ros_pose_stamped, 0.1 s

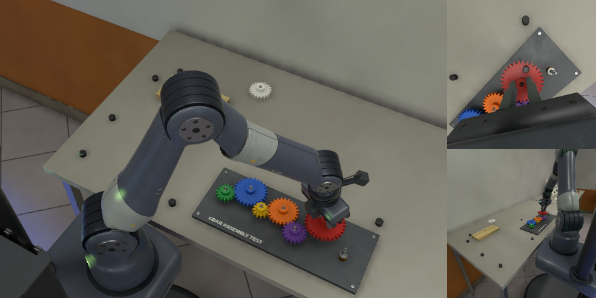R 368 -365 85, 19 -11 -98, -47 -88 0, 22. Base. Camera -330 -480 1177, 54 30 -78, 49 -87 0
pose: {position: {x: 0.3679, y: -0.3647, z: 0.0853}, orientation: {x: 0.964, y: -0.243, z: 0.104, w: 0.028}}
gripper: {position: 0.0225}
base: {forward: 0.0000, left: 0.0000, turn_left: 0.000}

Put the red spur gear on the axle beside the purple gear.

pose: {position: {x: 0.3683, y: -0.3652, z: 0.0787}, orientation: {x: 0.964, y: -0.242, z: 0.105, w: 0.029}}
gripper: {position: 0.0004}
base: {forward: -0.0001, left: 0.0000, turn_left: 0.000}
